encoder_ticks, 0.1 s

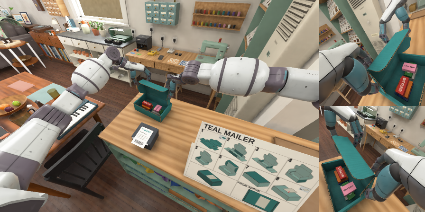R joints 96 38 -99 106 53 -51 74, 707 6 181, -3 24 -97, 98 21 2, 52, tips 21 22 153, 30 94 154, 6 94 154. L joints 63 36 -39 74 91 -74 -43, 796 192 188, 0 -22 -98, -42 88 -20, 54, tips 21 -20 153, 30 -95 155, 6 -95 154. Torso joints 559. Base. Head 6 46. Camera 120 8 660, 69 7 -72, 10 -99 0
3140,2485,927,3250,2656,1463,2888,52,21,22,153,30,94,154,6,94,154,2768,2456,1607,2895,3079,1211,1559,54,21,-20,153,30,-95,155,6,-95,154,559,0,0,2048,2113,2570

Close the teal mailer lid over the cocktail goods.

3138,2469,930,3238,2655,1460,2892,52,21,22,153,30,94,154,6,94,154,2763,2457,1600,2917,3077,1220,1578,53,22,-21,153,30,-95,154,6,-95,155,558,0,0,2048,2113,2570
